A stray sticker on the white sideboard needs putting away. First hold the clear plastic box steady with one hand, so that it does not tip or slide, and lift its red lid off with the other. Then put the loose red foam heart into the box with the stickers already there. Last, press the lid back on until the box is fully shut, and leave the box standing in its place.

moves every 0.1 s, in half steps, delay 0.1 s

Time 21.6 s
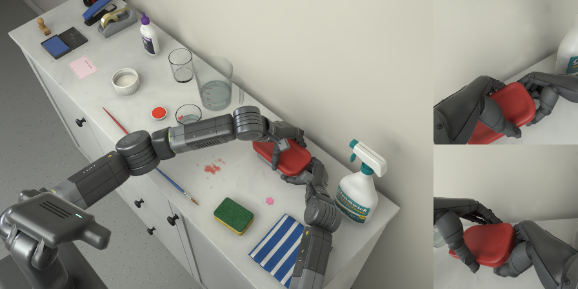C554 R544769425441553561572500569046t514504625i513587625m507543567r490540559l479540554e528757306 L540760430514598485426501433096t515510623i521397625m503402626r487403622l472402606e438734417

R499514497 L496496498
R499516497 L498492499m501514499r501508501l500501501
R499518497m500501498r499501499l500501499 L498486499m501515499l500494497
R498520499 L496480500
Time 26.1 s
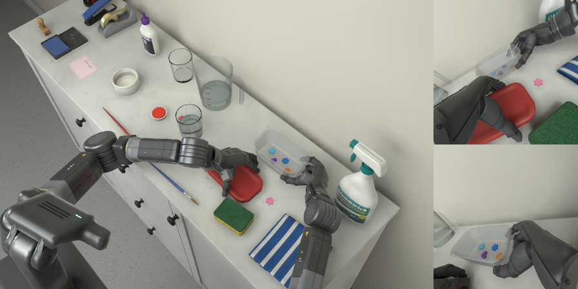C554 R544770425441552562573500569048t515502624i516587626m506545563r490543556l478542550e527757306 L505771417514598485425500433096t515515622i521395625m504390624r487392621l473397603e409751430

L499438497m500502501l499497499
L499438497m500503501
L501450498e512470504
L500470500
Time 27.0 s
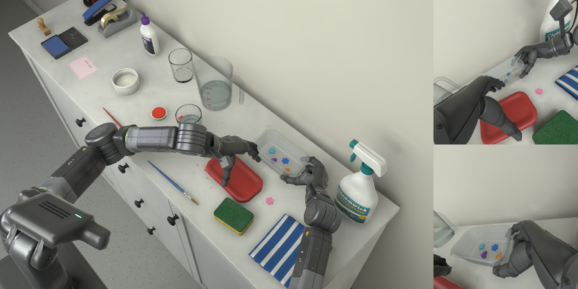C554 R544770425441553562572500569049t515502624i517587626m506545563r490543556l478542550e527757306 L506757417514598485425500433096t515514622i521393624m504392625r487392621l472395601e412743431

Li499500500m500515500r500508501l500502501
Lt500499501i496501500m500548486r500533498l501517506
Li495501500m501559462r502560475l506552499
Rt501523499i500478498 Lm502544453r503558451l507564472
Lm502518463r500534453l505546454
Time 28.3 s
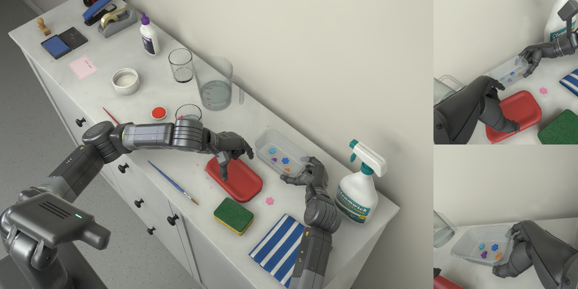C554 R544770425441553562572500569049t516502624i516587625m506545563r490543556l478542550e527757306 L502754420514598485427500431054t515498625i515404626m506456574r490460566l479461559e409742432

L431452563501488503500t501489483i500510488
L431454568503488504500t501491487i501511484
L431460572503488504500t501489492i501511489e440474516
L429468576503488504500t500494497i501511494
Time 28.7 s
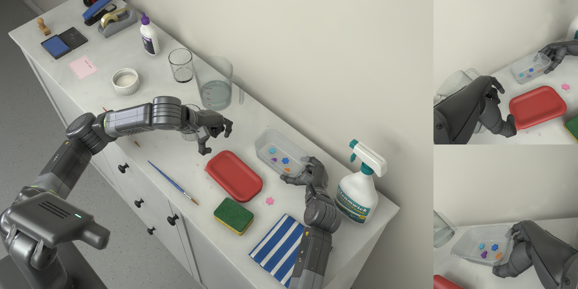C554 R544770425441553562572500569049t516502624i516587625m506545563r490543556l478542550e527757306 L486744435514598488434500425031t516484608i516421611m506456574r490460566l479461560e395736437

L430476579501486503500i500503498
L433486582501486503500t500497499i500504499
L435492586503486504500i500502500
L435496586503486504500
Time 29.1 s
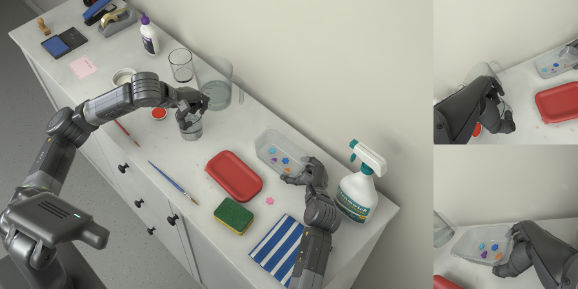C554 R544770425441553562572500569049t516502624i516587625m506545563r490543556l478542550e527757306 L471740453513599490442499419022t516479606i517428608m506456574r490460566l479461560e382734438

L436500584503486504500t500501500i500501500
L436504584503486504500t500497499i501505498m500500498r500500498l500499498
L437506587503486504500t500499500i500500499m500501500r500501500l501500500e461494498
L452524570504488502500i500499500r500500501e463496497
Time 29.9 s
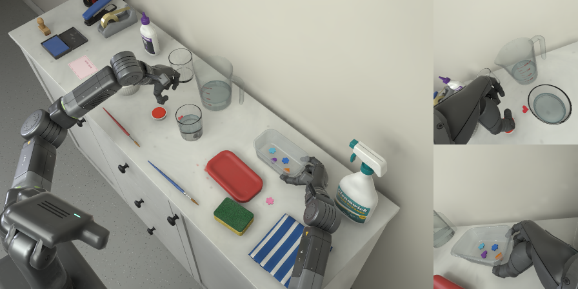C554 R544770425442553562572500569049t516502624i516587625m506545563r490543556l478542550e527757306 L453753480510599494455500411018t517476606i517430607m506456574r490460566l479461559e368738437

L514552491
L508532493
L503512495
hold
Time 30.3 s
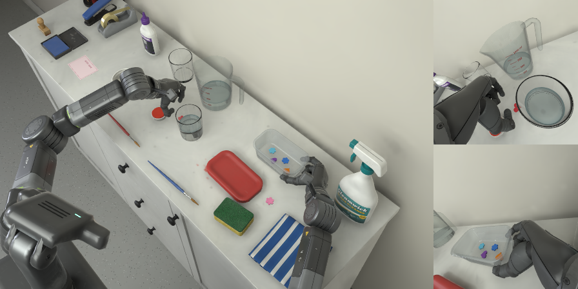C554 R544770425441553562572500569049t516502624i516587625m506545563r490543556l478542550e527757306 L455763479511599494455500411019t517476606i517430607m506456574r490460566l478461559e368741436

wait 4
L500496496
hold
hold
hold
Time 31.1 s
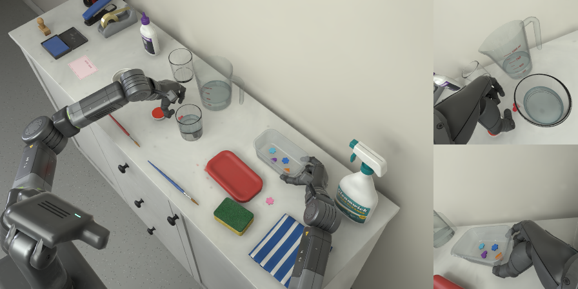C554 R544770425442553562572500569049t516502624i516587625m506545563r490543556l478542550e527757306 L455764479511599494455500411019t517476606i517430607m506456574r490460566l478461559e367741436

L502514496
L505532496
L505546494
L505546494
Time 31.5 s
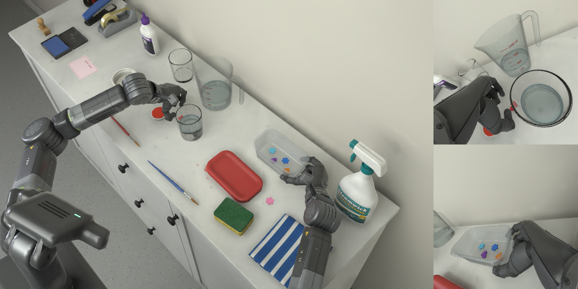C554 R544770425442553562572500569049t516502624i516587625m506545563r490543556l478542550e527757306 L456768479511599494455499411019t517476606i517430607m506456574r490460566l478461559e367742436

L504538493
L503526495
L502512496
hold
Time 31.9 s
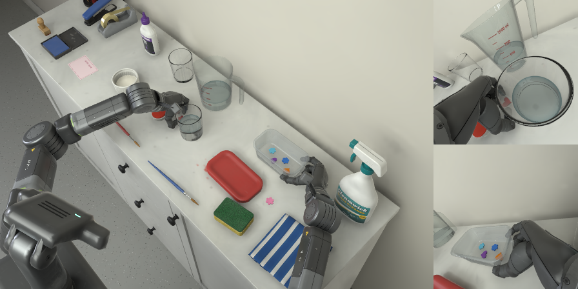C554 R544770425442553562572500569049t516502624i516587625m506545563r490543556l478542550e527757306 L456776478511599494455500411019t516476606i517430607m506456574r490460566l478461559e366746435

hold
Lt501495500i500504500
hold
Li501504500
Li500504500
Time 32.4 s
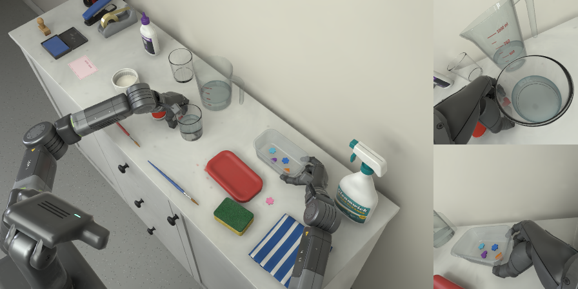C554 R544770425442553562572500569049t516502624i516587625m506545563r490543556l478542550e527757306 L456776478511599494455500411013t517473606i517433607m506456574r490460566l478461559e366746435

Li500504501
L499498497t500499501i500504501
Lt500498500i500505500
L499500497t500497500i501505500
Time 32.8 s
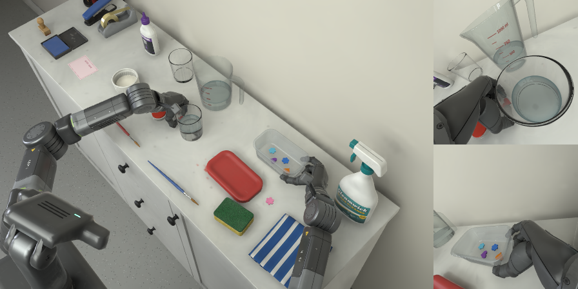C554 R544770425442553562572500569049t516502624i516587625m506545563r490543556l478542550e527757306 L456776478511599494455500411009t517471607i518437608m506456574r490460566l478461559e366745435

Li500503500
Lt500499499i500502499m500500499r500500499
Lt500497498i500503498m500500497r500500497l501500497
hold
L499496497t501496498i501505498m500500497r500500497
L501488498m500500497r500500497l500500498
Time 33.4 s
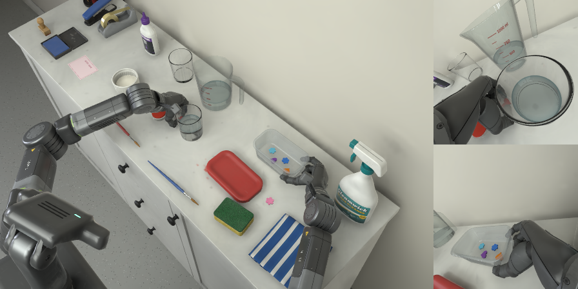C554 R544770425442553562572500569049t516502624i516587625m506545563r490543556l478542550e527757306 L456776478511599494455500411008t517470606i518438608m506456572r490460564l479461557e366746435

L500480500m500500497r500500497l500500498
L500476500t500497499i501504499m500500497r500500497l500500498
L497466501t499499499i500503499m500500497r500499498l500499498
L493448505e503478506
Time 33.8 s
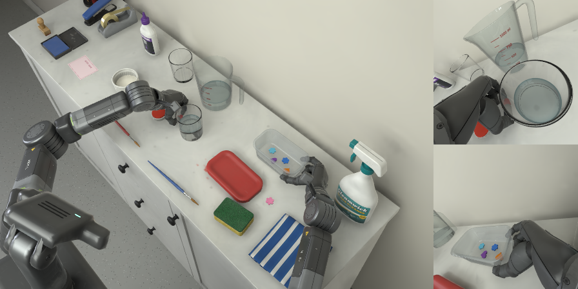C554 R544770425442553562572500569049t516502624i516587625m506545563r490543556l478542550e527757306 L456773478511599494455499411007t518469607i518439608m506456568r490460560l479461555e367744435

L493450505m500500499l500499500e503476506
L496472500m500500501
hold
hold
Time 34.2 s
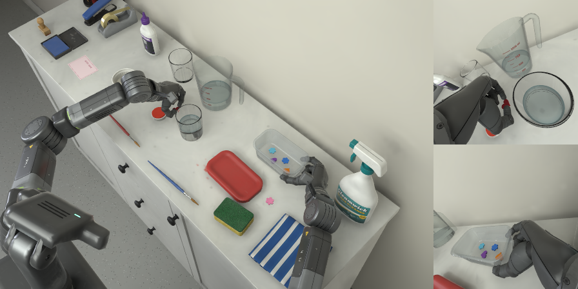C554 R544770425442553562572500569049t516502624i516587625m506545563r490543556l478542550e527757306 L455765479511599494455500411007t518469606i518439608m506456567r490459559l478459554e367741436

hold
L498480499502506501500
L496460500504512502500
L488434501504520500500
L487416500504526500500
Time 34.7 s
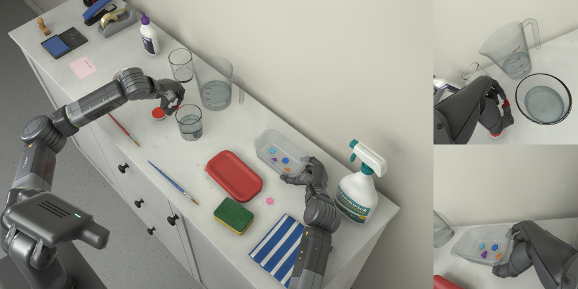C554 R544770425442553562572500569049t516502624i516587625m506545563r490543556l478542550e527757306 L455760479510599495450500414007t518469606i518439608m506456568r490459560l478459554e367738436

L492410494506530501500
L505418487508534502500
L521442477508536502500
L536466469508538502500
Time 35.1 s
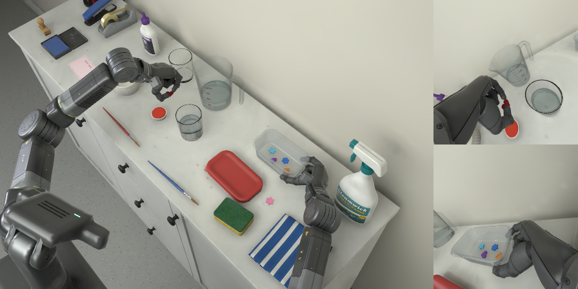C554 R544770425442553562573500569049t516502624i516587625m506545563r490543556l478542550e527757306 L453745479508600497434504425007t518469606i518439608m506456568r490459560l478459554e368734437

L548488460508538502500
L554498456508536502500
L557502455506536501500
L556502457507536499500
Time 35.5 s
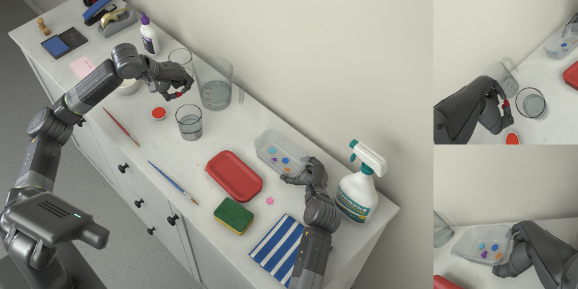C554 R544770425442553562573500569049t516502624i516587625m506545563r490543556l478542550e527757306 L464741471506600502414506449007t518469606i518439608m506456568r490459560l478459554e377734438

L554502456509536500500
L555502454508536502500e540498501
L555500454506536501500
L556502457506536501500
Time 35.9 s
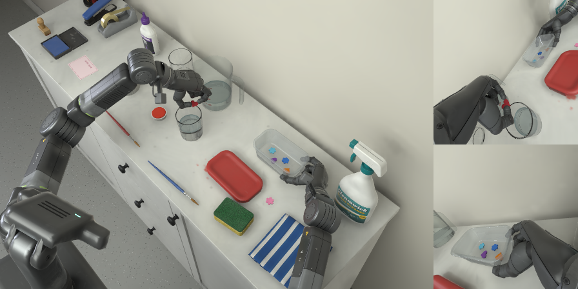C554 R544770425442553562573500569049t516502624i516587625m506545563r490543556l478542550e527758306 L476742462506600505404507474007t518469606i518439608m506456568r490459560l478459554e385734439

Rt499523499 L557502455509538500500
L558504453509538500500
L560506454506536501500
L562508455506536501500
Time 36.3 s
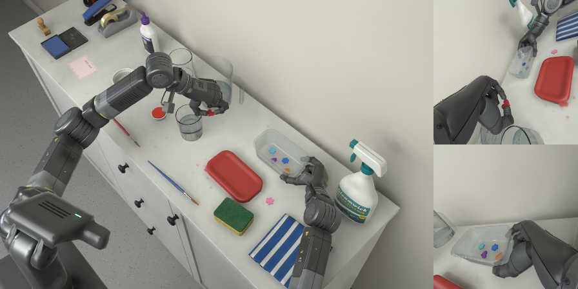C554 R544770425441553562572500569049t515502624i516587625m506545563r490543556l478542550e527758306 L487743454507599509400508499007t518469606i518439608m506456568r490459560l478459554e394734438

L566510455509536500500
L569512455509536500500
L573516455508536502500
L575518456508536502500t500498499i501504498
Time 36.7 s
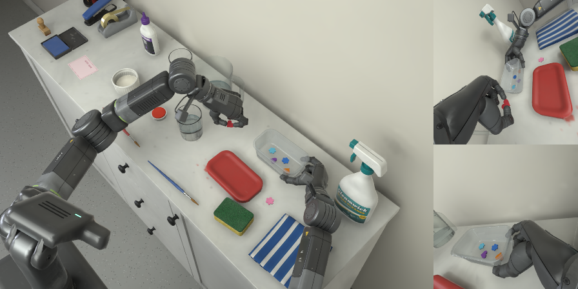C554 R544770425441553562573500569049t515502624i516587625m506545563r490543556l478542550e527757306 L501745445509599512404506526007t518469606i518439608m506456568r490459560l478459554e407734435

L578518455509536500500m500500499
L580520454507536499500t500497499r499499499l500500499
L580524454506536501500i501505498m500500498
L576532458509534500500r500499498l500500498
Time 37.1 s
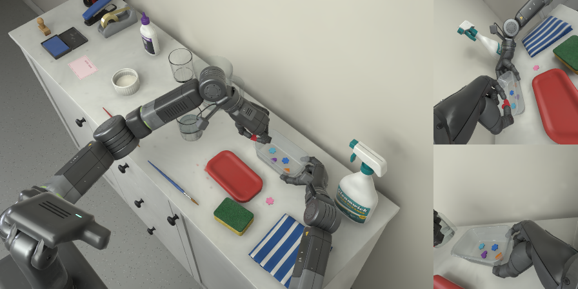C554 R544770425441553562573500569049t515502624i516587625m506545563r490543556l478542550e527757305 L520751435512598514415502553007t517469607i518439608m506456567r490459559l478459554e429731424

L558552476507524499500m500499498
L534570495503512499500
L517576507
L509568509i500504498
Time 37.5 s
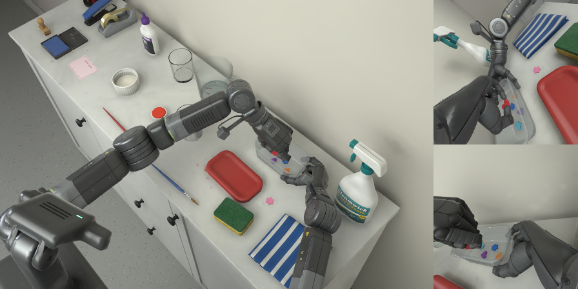C554 R544770425441552562572500569049t515502624i516587625m506545563r490543556l478542550e527758305 L532763431513598516425500566007t517469607i518439608m506455565r490458558l478459552e439732416

L504550509t500499499i500503499m500501501r500500501l501500501
L502532505i500502499
L499514502i500501500m500500501l500500501
Lt500501500i501500500m500499499r500500499l499500499
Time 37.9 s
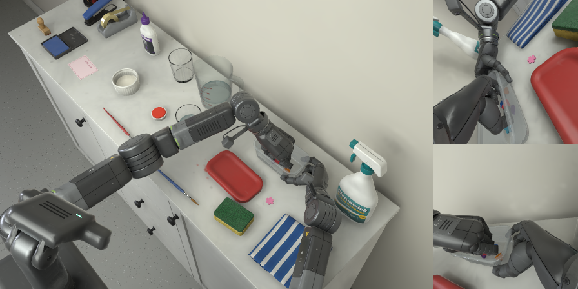C554 R544770425441552562572500569049t515502624i516587625m506545563r490543556l478542550e527758305 L533773433514598516425500566007t517469607i518439608m507456565r490458558l479459553e440735414

Lt500502500i500499500
Lt500503500i500498499l500500499
Lt500504500i499494500m500501502r500500502l501500501
Lt499505500i499492500m500501505r500500503l501500503
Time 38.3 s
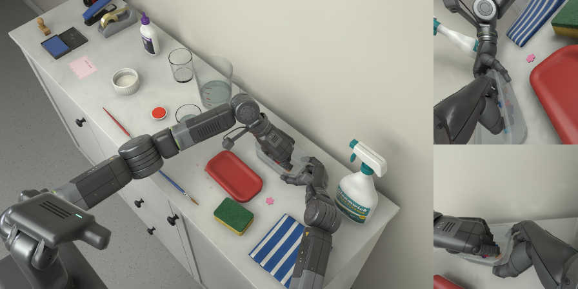C554 R544770425441552562572500569049t515502624i516587625m506545563r490543556l478542550e527757305 L533773433514598516424500566011t517472607i518438608m506455564r490458557l478459552e440735414

Li499494500m500501507r500501504l501501503
Lm500500506r500500502
Lm500500505r500500502l501502503
L496496498r500500502
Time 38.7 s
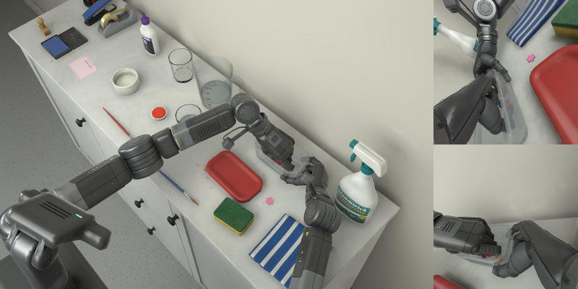C554 R544770425441552562572500569049t515502624i516587625m506545563r490543556l478542550e527757305 L533773433514598516424500566018t516476607i517431608m506456572r490459561l479460555e440735414

L495484497l500501503
L492466494r499500502e495482509
L489440490r499500502
L485424485l500499501
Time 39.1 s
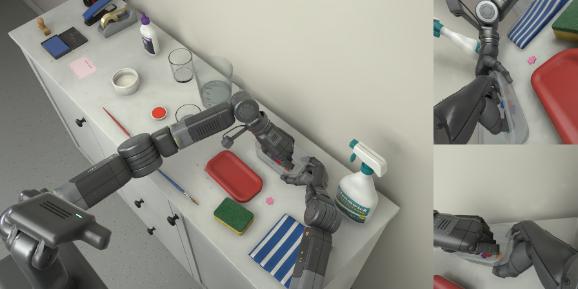C554 R544770425441552562572500569049t515502624i516587625m506545563r490543556l478542550e527757305 L532768432514598516424500565018t516476607i517431608m506456574r490459564l479462558e438733417

L476422481
L467430481r500501501
L466448482
L471468487
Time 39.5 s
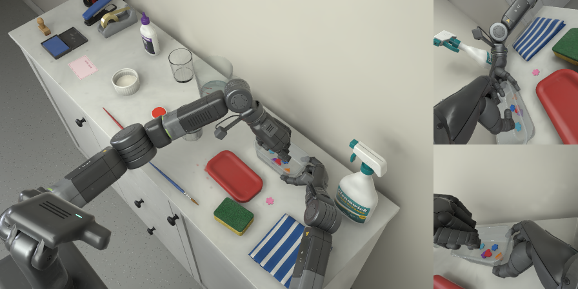C554 R544770425441552562572500569049t515502624i516587625m506545563r490543556l478542550e527757305 L527753429514598516424500565018t516476607i517431608m506456574r490459565l478461559e433730421

L481486493r500500501
hold
hold
hold
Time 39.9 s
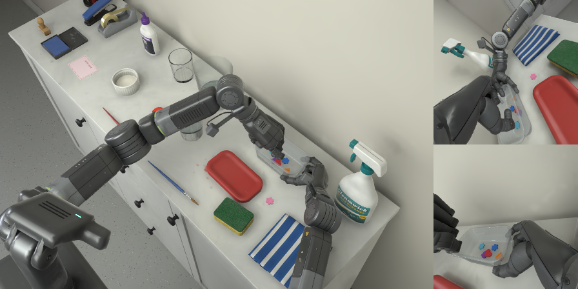C554 R544770425441552562572500569049t515502624i516587625m506545563r490543556l478542550e527757305 L524751427514598516424500565018t516476607i517431608m506456574r490460566l478461559e431730422

hold
Lt501504505i499492504m499499505r500500501
Lt501520513i499473508m498490522r500498515l501501507
Lt500540512i502454505m497455540r497475542l499494529
Lt498550499i504454497m498423531r495435545l495461545
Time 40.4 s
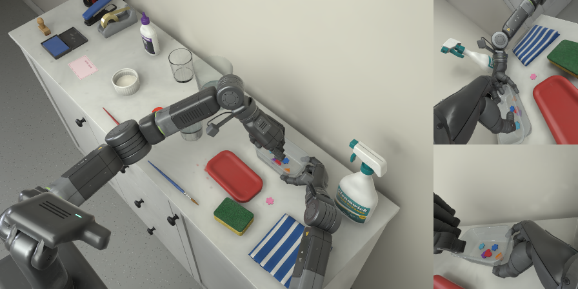C554 R544770425441552562572500569049t515502624i516587625m506545563r490543556l478542550e527757305 L524751427514598516424500566054t517494620i516405616m505446598r489458584l480462569e432730422

Lt495541488i505469492m498424511r495413522l490421523
Lt498523487i503483492m502452494r500433498l489424499
Lt500509491m501482493r503468489l496451480
Lr503490494l500483485
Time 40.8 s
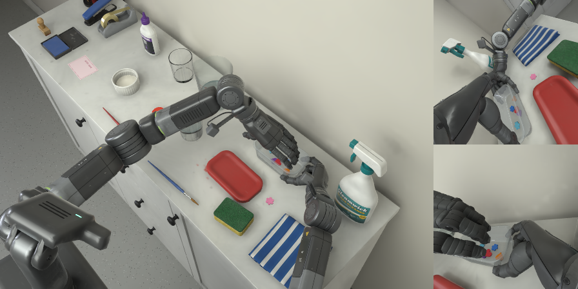C554 R544770425441552562572500569049t515502624i516587625m506545563r490543556l478542550e527757305 L525751427514598516424500566096t514535609i521373608m504372610r486375608l468386594e432730422

Lt501497503i500502502m500503503r501501502l504501502
L495498497500496500500t500489509i500508507m500509508r500509508l503507507
L493498496497488501500t500488510i500511510m500512510r500512510
L487498495496480500500t500489507i501511509m500513509r500512509l501509508
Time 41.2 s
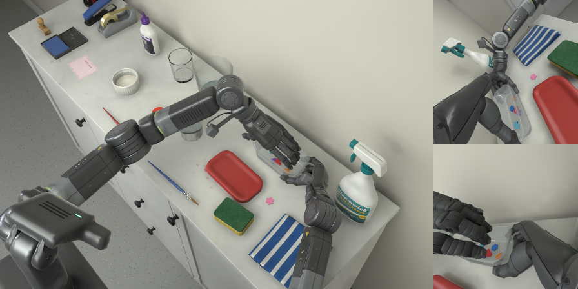C554 R544770425441552562572500569049t515502624i516587625m506545563r490543556l478542550e527757305 L524751427513598516423500564096t515530612i521375611m504375614r488376611l471383593e431730423

L483498493493474501500t500493504i500513509m500513508r500512508l500505504
L479498493491470500500i500508504m500506503r500506503l500505504
L479498493491466500500t500497502i500507504m500505503r500505503
L477498492491466500500t500496502
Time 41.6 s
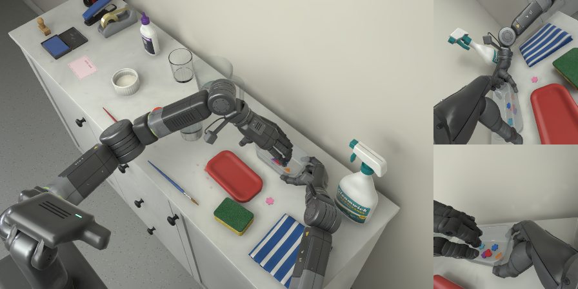C554 R544770425441552562572500569049t515502624i516587625m506545563r490543556l478542550e527757305 L521751426510599513412503547096t515520618i521389621m504388622r488388619l472392600e426733426

L477498492491466500500t500497502i501500500m500501500e469508516
L478498491489466499500t500499500i500504502m500503501
L480498492489466499500t500499500i500501500m500501500
L479500493490466502500t500497501i500502501
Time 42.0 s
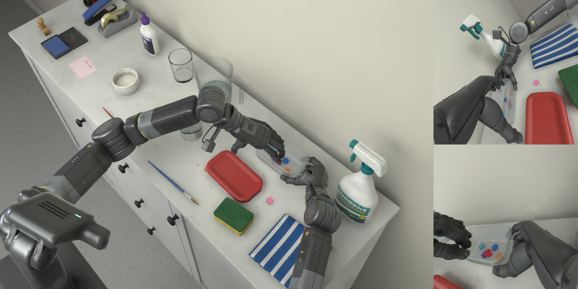C554 R544770425441553562572500569048t515502624i516587625m506545563r490543556l478542550e527757306 L516751424508599508402506520096t515517620i521392623m504391624r488390620l472393600e418737430

L477498492490464502500t500493502i500503500m500501500
L477498492491464500500i500502501
L479498493491466500500i500502501
L479500493491466500500t500498501
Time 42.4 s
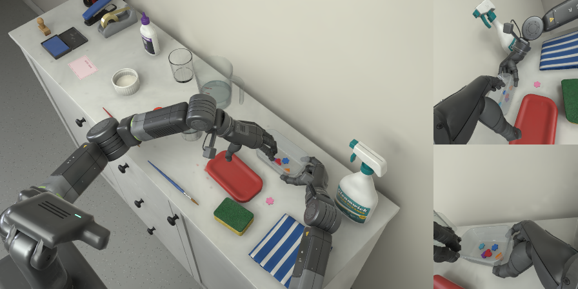C554 R544770425441553562572500569048t515502624i516587625m506545563r490543556l478542550e527757306 L511751423507600503400507494096t515510622i521394623m504392624r488390620l472393600e414738431

L480502492491466500500t500505499i500497499m500498500
L480502492491466500500
L479504493490466502500
L480506494490466502500
